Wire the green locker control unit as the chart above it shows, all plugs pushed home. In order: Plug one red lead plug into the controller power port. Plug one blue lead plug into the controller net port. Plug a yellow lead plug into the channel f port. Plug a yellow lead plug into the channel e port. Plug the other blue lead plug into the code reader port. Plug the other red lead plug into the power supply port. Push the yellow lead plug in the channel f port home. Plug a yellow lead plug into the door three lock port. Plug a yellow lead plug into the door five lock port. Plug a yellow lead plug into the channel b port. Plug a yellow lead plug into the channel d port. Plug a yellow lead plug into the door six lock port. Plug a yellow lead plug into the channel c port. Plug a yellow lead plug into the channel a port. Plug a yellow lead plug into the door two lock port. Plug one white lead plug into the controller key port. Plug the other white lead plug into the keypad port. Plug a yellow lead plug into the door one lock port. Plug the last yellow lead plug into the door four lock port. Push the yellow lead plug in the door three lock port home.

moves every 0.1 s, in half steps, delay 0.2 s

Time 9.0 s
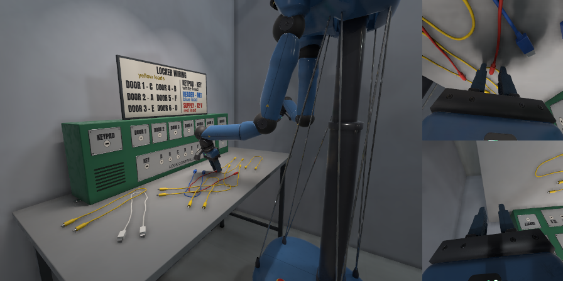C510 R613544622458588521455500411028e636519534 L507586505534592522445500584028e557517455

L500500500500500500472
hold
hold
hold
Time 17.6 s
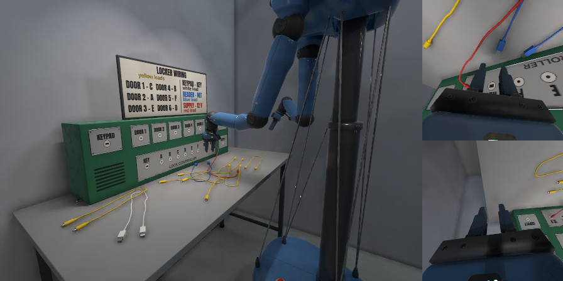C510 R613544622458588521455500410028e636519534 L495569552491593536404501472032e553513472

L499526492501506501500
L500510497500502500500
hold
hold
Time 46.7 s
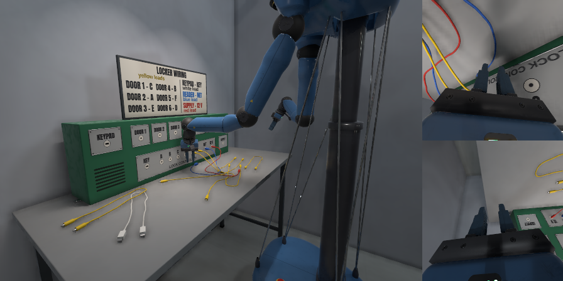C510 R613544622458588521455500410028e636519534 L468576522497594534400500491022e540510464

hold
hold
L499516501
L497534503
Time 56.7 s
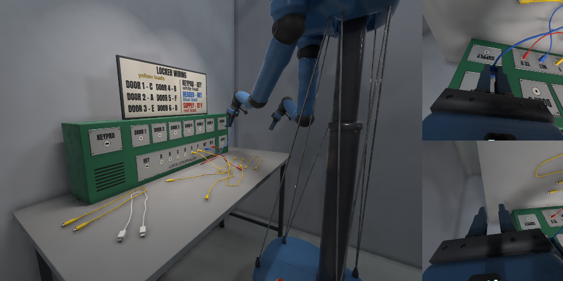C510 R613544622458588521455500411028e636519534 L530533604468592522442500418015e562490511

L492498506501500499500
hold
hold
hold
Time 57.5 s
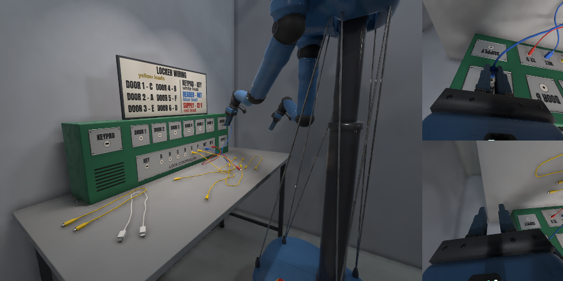C510 R613544622458588521455500410028e636519534 L528532608468592522443500418015e561485516

hold
hold
hold
hold
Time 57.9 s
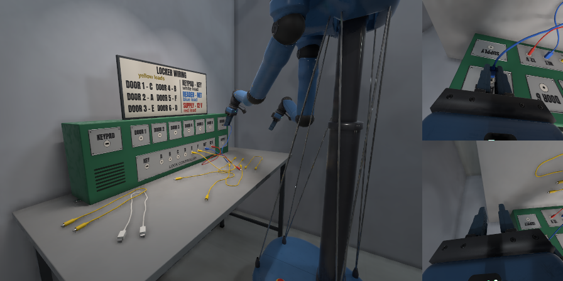C510 R613544622458588521455500410028e636519534 L528532607468592522443500418015e561485516

hold
hold
L497498500
L495498503500498503500
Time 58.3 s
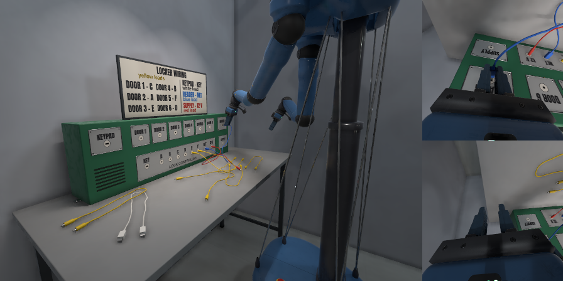C510 R613544622458588521455500410028e636519534 L528532607468592522443500418015e561485516

L493498505
L493498505500500500500
L490498505
L488500508
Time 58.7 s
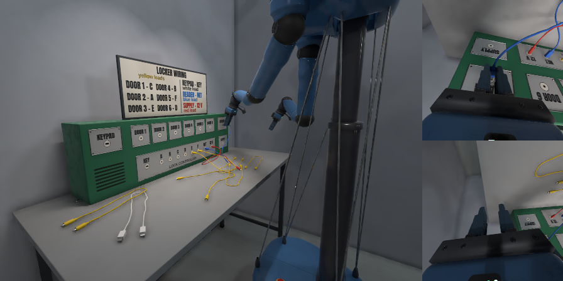C510 R613544622458588521455500410028e636519534 L527532608467592522443500418015e561484517

L484498512
L478498515
L475498516
L474498517
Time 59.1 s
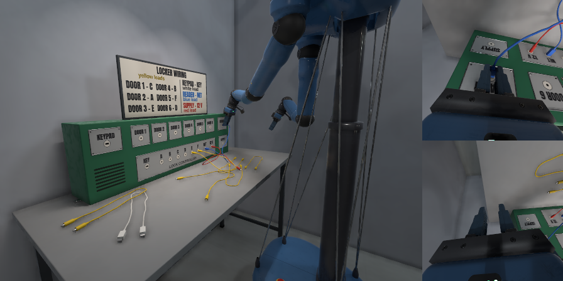C510 R613544621458588521455500411028e636519534 L524532610469593521443499418015e559479520

hold
L482498511
L492498503
L501498499
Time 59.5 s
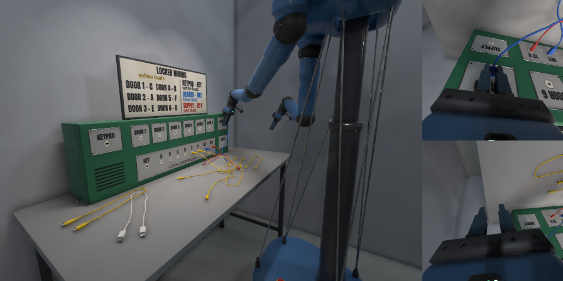C510 R614544621458588521455500411028e636519534 L524532610469593521443499418015e558477521

L503498497
hold
hold
L500498497500500500515
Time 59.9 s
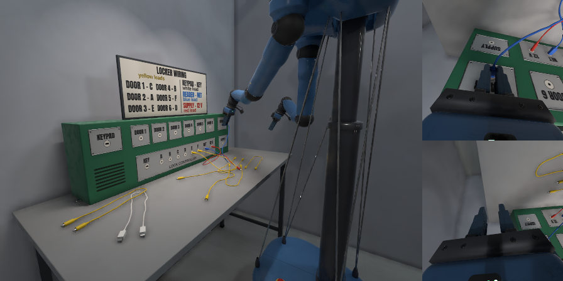C510 R612544622458588521455500410028e636519534 L524532610468592522443500418015e559480519

hold
hold
L503498497
hold
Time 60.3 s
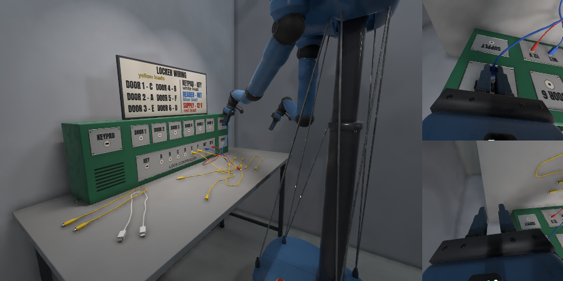C510 R613544622458588521455500410028e636519534 L524532610468592522443500418015e559480519

hold
hold
L500500500
hold
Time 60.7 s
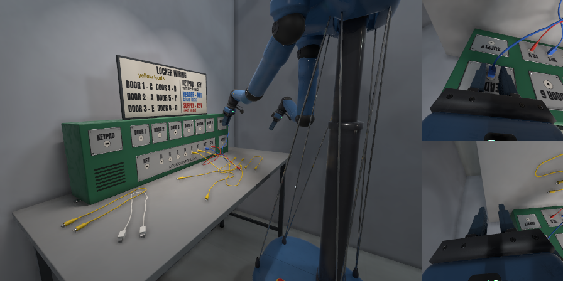C510 R613544622458588521455500410028e636519534 L524532610468592522443500418030e559480519

hold
hold
R501500499500500500490 L508472494
L522444487501500501500
R500498500 L552430474
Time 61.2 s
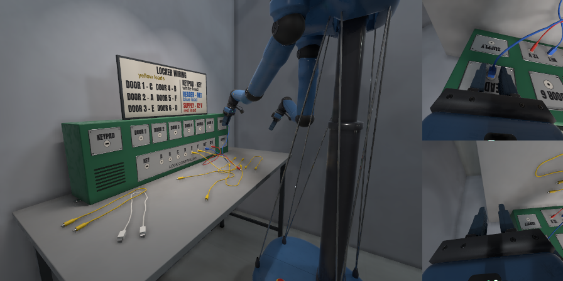C510 R613544622458588521455500410028e636519534 L524532610468592522443500418030e559481518

R496498499500498500500 L578430457501500501500
R473502492500484497500 L596442443501502501500
R445504483502468494500 L592460429
R418506475504454493500 L539484411
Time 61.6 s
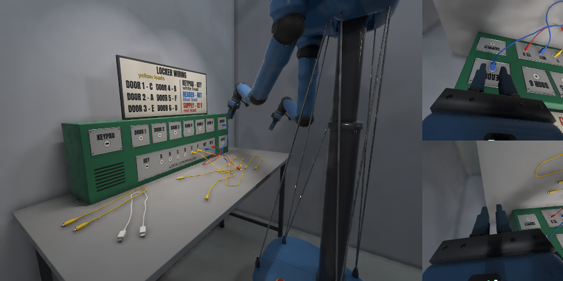C510 R612544621458589520457500410018e636519535 L537517603467591524442501418030e567490512

R397510465504442490500 L474504400494502498500
R385510455505436488500 L422520410491504495500
R383510445505434488500 L396530424491504495500
R388512436505434491500 L387534429491502495500
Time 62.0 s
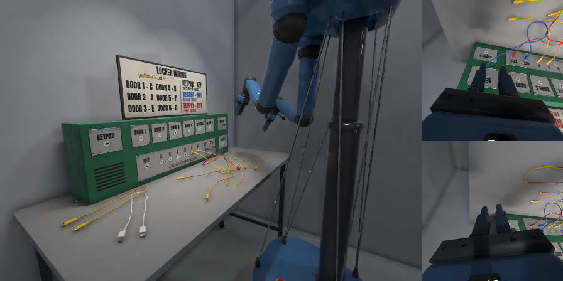C510 R593546615459591506494504400018e635519539 L541514584468592523441500419030e566501500

R396512427505434491500 L389532429493502496500
R406512419507434493500 L398532425494504498500
R410512412505434494500 L403530417496504496500
R416514404505436494500 L405530411496502496500
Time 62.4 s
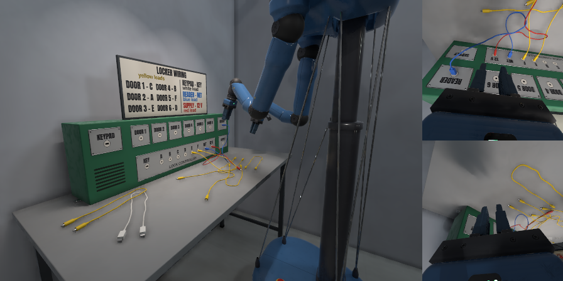C510 R571549602467594493538507408018e631518542 L519521570472594519439498421030e558504492

R423516400505436494500 L409530406496502496500
R430518395504436496500 L416530402498504496500
R435520392504436496500 L423528397500504497500
R449522388505438497500 L433526392500504497500
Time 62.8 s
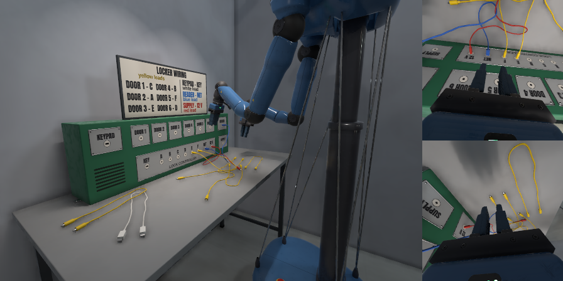C510 R553552582478596484578507437018e625518543 L499528550476596517437498422030e551509481

R458524385505438497500 L439524387501504496500
R466530382505438497500 L446524383
R474532381505440497500 L452524380501502499500
R484536382504440496500 L461524378504502498500
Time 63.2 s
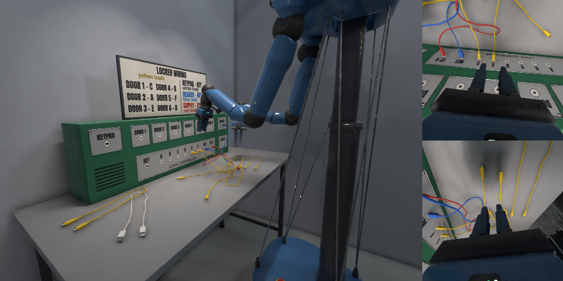C510 R540558554492598481599505487018e618517540 L481534523480596519434501425030e549513465

R492538383504440496500 L470522374504502501500
R499540395504446498500 L480520372506504502500
R505542413503456500500 L489518370506504502500
R505540443501472499500 L499516371506502505500
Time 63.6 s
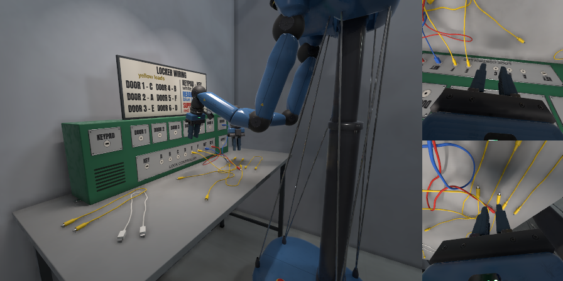C510 R537566528504599484595501532018e614516534 L473540496481596522432504426030e553516453

R504534471500486500500 L508514373506500508500
R504522490499494501500 L518512374506500508500
R503510497 L528510378506500511500
R500502500500500500500 L534508389505500512500
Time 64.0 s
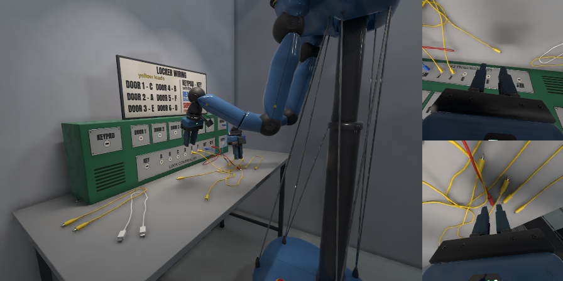C510 R537574517508599487587500549018e613516532 L473543470478593528431505428030e560518447

L537504401504500514500
L531502426502498513500
L524500452501498508500
L513500477
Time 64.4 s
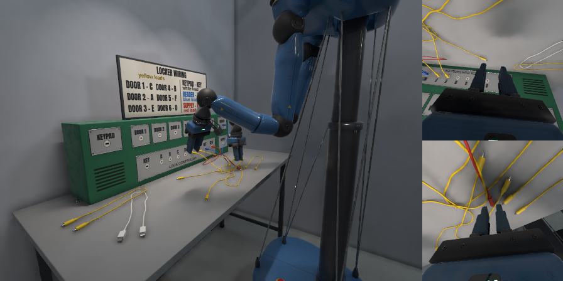C510 R538575517508599487587500550018e613516532 L481544443468589533430502428030e573519446

L504500493
hold
hold
R506512490493492496500 L500500500
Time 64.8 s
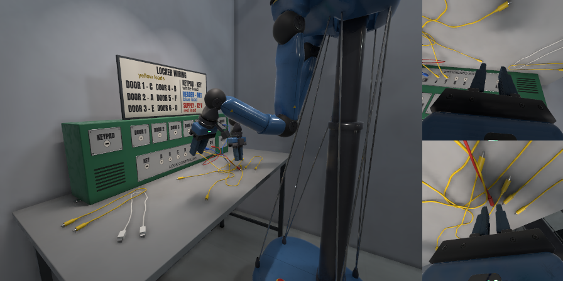C510 R538575517508599487587500550018e613516532 L484544439466588533431500428030e574519446

R510528480487486491500
R510540480487486491500
R507542483490490494500
R505536491494494498500
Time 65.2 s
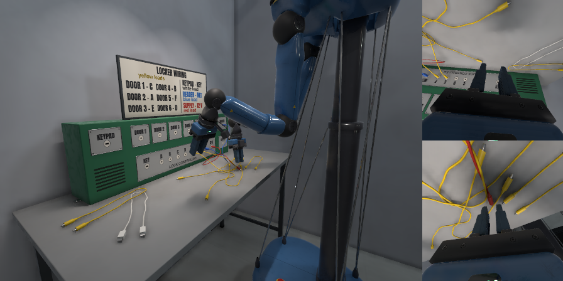C510 R539579514513597481583500556018e610515532 L484544438466588533431500428030e574519446

R501526499
R498514506
R492504512
R490500515
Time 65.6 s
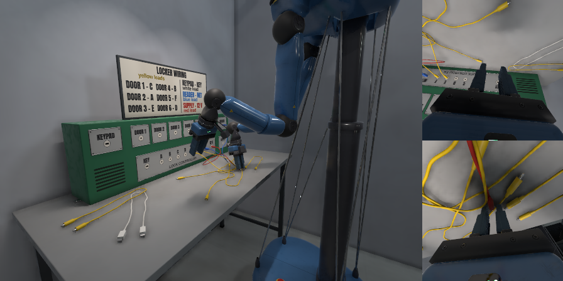C510 R540586513516596478581500559018e609515532 L484544439466588533431500428030e574519446

R490500515
R491500513
R491500513
hold
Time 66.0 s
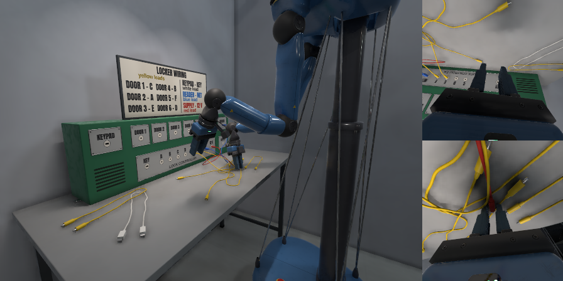C510 R538587515516596478581500559018e607514533 L484544438466588533431500428030e574519446

hold
hold
R487504515
R476506530500500500482
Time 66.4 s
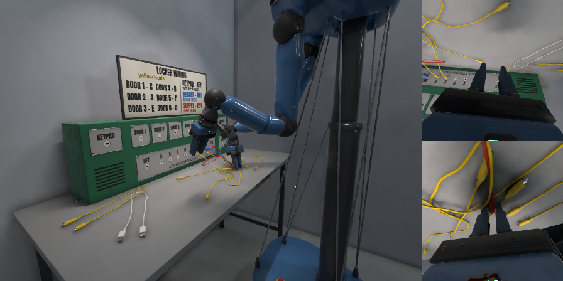C510 R537587517516596478581500559018e606514533 L484544438466588533431500428030e574519446

R482504524
hold
hold
hold
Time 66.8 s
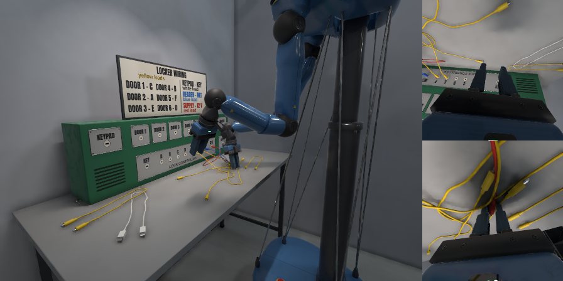C510 R534587521516596478581500559018e602512534 L484544438466588533431500428030e574519446

hold
hold
hold
R500500500500500500500
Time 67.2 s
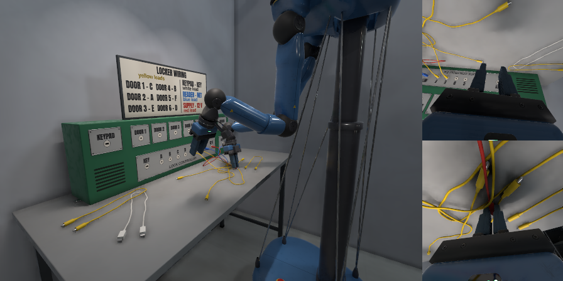C510 R533587521516596479581500559010e602512534 L484544438466588533431500428030e574519446

hold
hold
hold
R500500500
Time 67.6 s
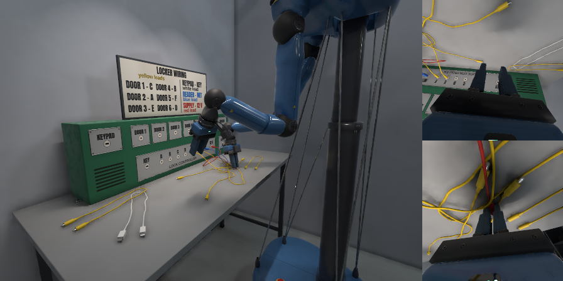C510 R533587521516596479581500559010e602512534 L484544439466588533431500428030e574519446

hold
hold
hold
R500500500500500500510
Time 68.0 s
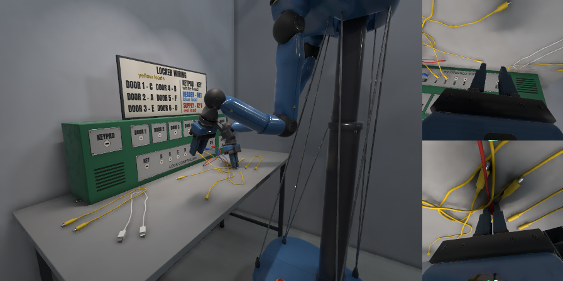C510 R533587521516596479581500559010e602512534 L484544438466588533431500428030e574519446

R500500500500500500509
hold
hold
hold
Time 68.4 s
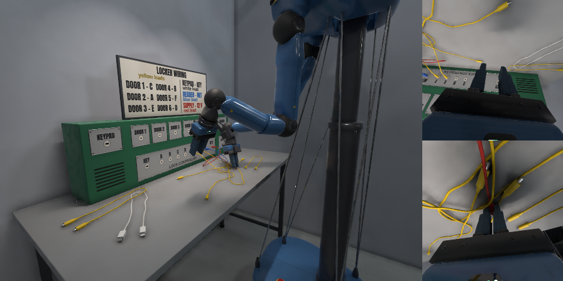C510 R533587521516596479581500559011e602512534 L484544438466588533431500428030e574519446

hold
hold
R499498501
R497498503
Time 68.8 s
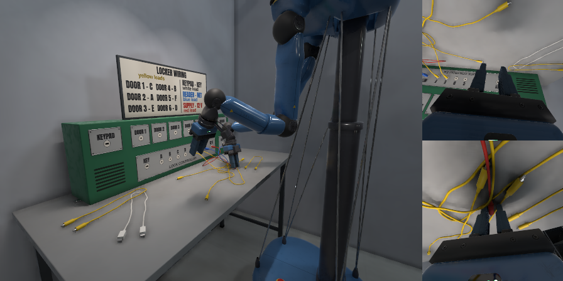C510 R533587521516596479581500559019e602512534 L484544438466588533431500428030e574519446

R492498509
R491498513
R494498510
R497500503
